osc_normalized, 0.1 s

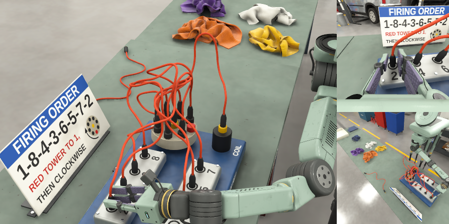R 603 632 111, 94 -3 -34, -4 -100 -1, 23. Base. Camera 144 1297 911, 36 -74 -57, -90 -43 0

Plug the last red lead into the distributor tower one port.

[-0.042, 0.001, 0.020, 0.000, 0.000, 0.000, 0.48, 0.000, 0.000, 0.000]
